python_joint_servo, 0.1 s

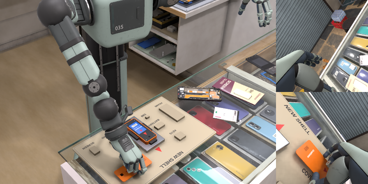R joints 123 24 13 94 5 4 -33, 593 -242 14, 0 0 -100, 98 21 0, 27, tips 13 13 91, 13 67 91, 5 37 59, -8 34 52. L joints 161 51 54 110 76 -17 -36, 462 281 317, 0 0 -100, -100 0 0, 81, tips 13 10 103, 18 -89 104, 3 -89 105, -11 -90 102. Torso joints 758. Base. Camera 1192 -572 818, -69 40 -61, 50 87 0
right.servo_j([2.151, 0.411, 0.222, 1.639, 0.085, 0.069, -0.580])
right.gripper.move(0.027)
right.move_thumb(0.013, 0.013, 0.091)
right.move_index(0.013, 0.067, 0.091)
right.move_middle(0.005, 0.037, 0.059)
right.move_ring(-0.008, 0.034, 0.052)
left.servo_j([2.819, 0.894, 0.943, 1.914, 1.318, -0.295, -0.630])
left.gripper.move(0.081)
left.move_thumb(0.013, 0.010, 0.103)
left.move_index(0.018, -0.089, 0.104)
left.move_middle(0.003, -0.089, 0.105)
left.move_ring(-0.011, -0.090, 0.102)
torso.move(0.758)
base.move(0.000, 0.000, 0.000)

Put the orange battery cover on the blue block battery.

right.servo_j([2.170, 0.410, 0.221, 1.647, 0.093, 0.060, -0.575])
right.gripper.move(0.012)
right.move_thumb(0.013, 0.017, 0.090)
right.move_index(0.013, 0.063, 0.090)
right.move_middle(0.005, 0.037, 0.057)
right.move_ring(-0.008, 0.034, 0.051)
